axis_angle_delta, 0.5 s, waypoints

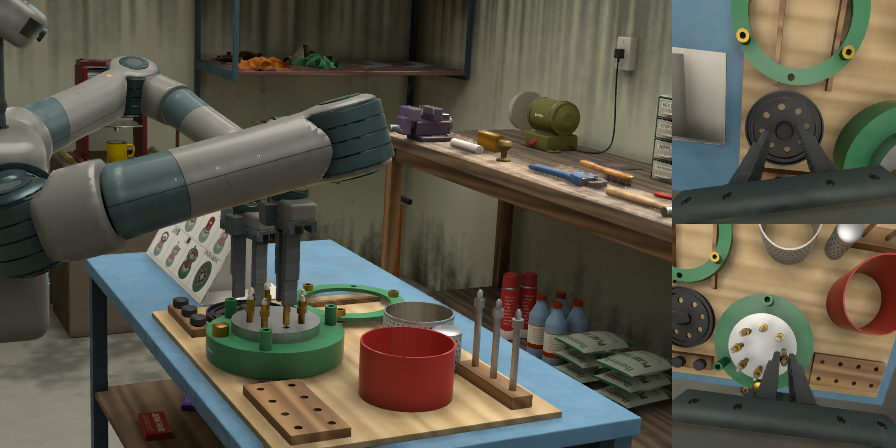R 514 -44 136, 1 0 -100, 0 -100 0, 15. L 544 229 56, 0 0 -100, 26 -97 0, 52. Base. Camera -116 -1632 646, 40 89 -22, 92 -40 4

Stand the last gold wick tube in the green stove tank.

right position: 0.1 0.0 -0.8; gripper: 0.9
left position: 0.0 0.0 0.0; rotation: 1.00 0.06 -0.05 0.1
base: 0.0 0.0 0.0
